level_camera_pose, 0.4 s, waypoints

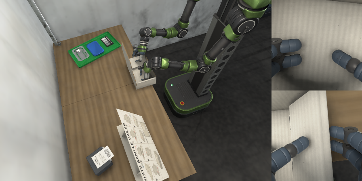R -53 1047 934, -49 86 -17, -31 1 95, 27, tips 0 -20 138, 12 25 143, -12 24 143. L -6 1106 787, -38 90 -21, -34 7 94, 39, tips 0 29 129, 12 -28 131, -12 -27 131. Base. Camera 1114, -4 86 52, 100 5 0
R487762484451586483469501595027t500500500i500500500m500500500 L498777447462590479466507594039t500500500i500500500m500500500 B500500500

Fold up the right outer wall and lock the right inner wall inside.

R482769486447583482469500595007t500501486i500496486m500496486 L499779447463590478466509594051t500512504m500499500
